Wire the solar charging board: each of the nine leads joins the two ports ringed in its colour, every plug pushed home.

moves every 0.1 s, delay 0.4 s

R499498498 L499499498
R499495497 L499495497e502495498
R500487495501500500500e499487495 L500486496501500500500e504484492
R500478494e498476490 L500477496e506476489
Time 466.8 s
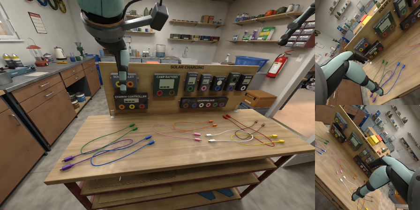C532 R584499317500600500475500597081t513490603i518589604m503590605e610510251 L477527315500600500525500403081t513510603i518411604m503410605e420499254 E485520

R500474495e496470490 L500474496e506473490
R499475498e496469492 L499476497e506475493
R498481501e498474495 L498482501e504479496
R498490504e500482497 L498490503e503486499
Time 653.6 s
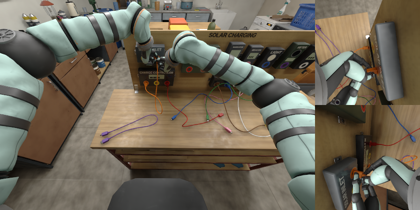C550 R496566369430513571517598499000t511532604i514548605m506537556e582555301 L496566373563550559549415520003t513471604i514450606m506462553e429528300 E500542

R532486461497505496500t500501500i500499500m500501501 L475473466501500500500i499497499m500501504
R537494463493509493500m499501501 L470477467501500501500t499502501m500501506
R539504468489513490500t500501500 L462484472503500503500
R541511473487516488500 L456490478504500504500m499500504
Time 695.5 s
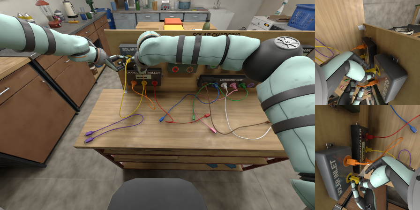C550 R469565363431512571517598500012t513522605i513557605m505536563e560532303 L460567373579502562500400503000t513471604i514452605m505463553e408507283 E500542

R501499500
hold
hold
hold
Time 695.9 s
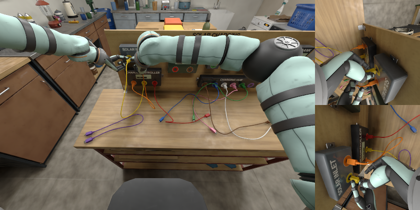C550 R469565364431512571517598499012t513522605i513557605m505536563e560532303 L461567373579502562500400503000t512470604i514452605m505463553e408507283 E500542

hold
hold
hold
R495500503t500506499i500496500 Lt506474488i505526487
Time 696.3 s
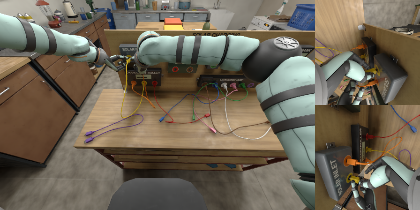C550 R469565364431512571517598499012t513522605i513557605m505536563e560532303 L461567373579502562500400503000t512470604i514452605m505463553e408507283 E500542

R489501506
R486502507t500506500i500496500
R486501506t500504500i500496500
R492500503t500503500i500496500
Rt500504500i500496500
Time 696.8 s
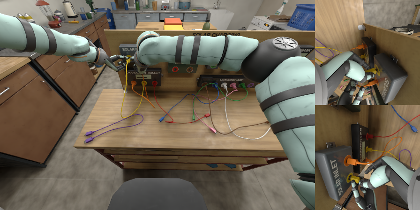C550 R468565364431512571517598500012t513522605i513557605m505536563e559532304 L461567373579502562500400503000t513470604i513452605m505463553e408507283 E500542

Rt500504500i501495500
Rt500504500i501495500
Ri501495500
R501499500t500501500i500499500
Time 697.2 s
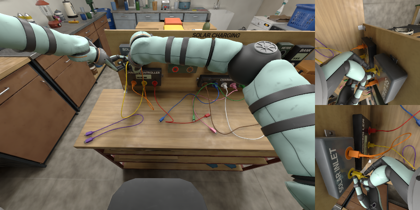C550 R463566367431513571517598499003t513529604i513552605m505536563e553534304 L461567373579502562500400503000t513470604i513452606m505463553e409507283 E500542

R501499501t500508497i501492497m500500499
R501498502t501515495i502486495m500500497 L502497502
R502498504t502518493i503483493 L502497503
R502498506m500500497
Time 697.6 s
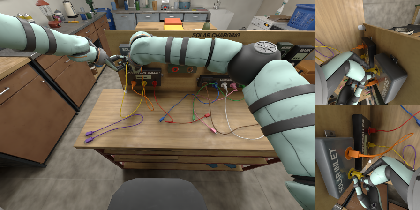C550 R463566367431512571517598500000t513531605i514547606m505536563e553534304 L461567373579502562500400503000t513470604i513452606m505463553e408507283 E500542

R502498507m500500497 L502497503
R502498509 L502497504
R502499510m500500497 Lt503477489i506528485
R501498509 L501498501
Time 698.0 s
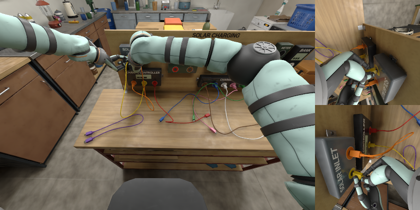C550 R463566368431513571517598499000t511533604i514546605m505537560e552534304 L461566373579502562500400503000t514470604i513452606m505463553e409507284 E500542

hold
Rm500500498 L501498502
hold
L501498501
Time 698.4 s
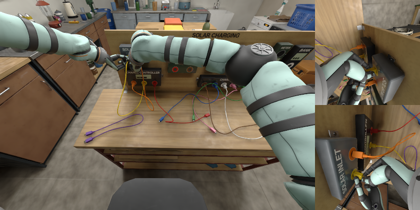C550 R463566370431513571517598499000t510533604i514546605m505537557e551535304 L460566374578502562500400503000t515469604i513451606m505463553e409507284 E500542

Rm500500498 Lt502479491
hold
hold
hold
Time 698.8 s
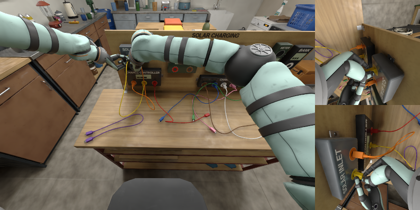C550 R463566370431513571517598499000t510533604i514546605m505537555e551535305 L460566375579502562500400503000t515468603i513450606m505463553e409507285 E500542

hold
R500499503m500501499
R500499498t504511496i502489495m500500501
R500499497t502500499i500500499m500500503
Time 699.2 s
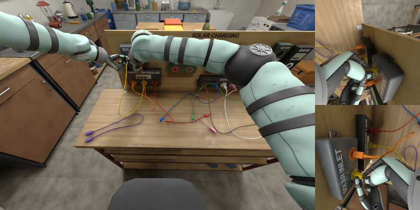C550 R463566370431513571517598499000t510533604i514546605m505537554e551535305 L460566375578502562500400503000t514468604i513450606m505463553e409507285 E500542

R502498498t502492500i499509500m500499508
R510494497t501490500i499510500m500500505
R519490494t501490500i499511500m500500503
R524486482t500495500i499505500m500500502
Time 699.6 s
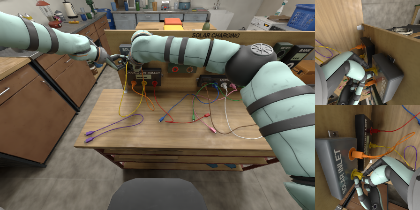C550 R463566369431513571517598499000t511533604i514546605m505537553e552535304 L461566375579502562500400503000t514468604i513450606m505463553e409507284 E500542

R527482470i500501500m500500503
R533481467500500499500m500500502e537478490
R539483470500500496500t500501500m500500502
R544487478500500494500
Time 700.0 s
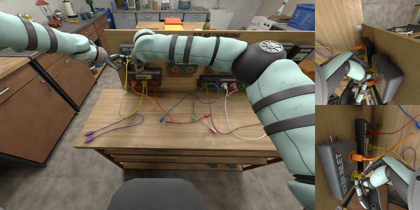C550 R468564367431512571517599500011t513523604i513556605m505537559e560531303 L461566374579502562500400503000t513468604i513450606m505463553e409507283 E500542

R549491484499500492500
R551492488499500492500
R551492489499500492500
R551492488499500491500
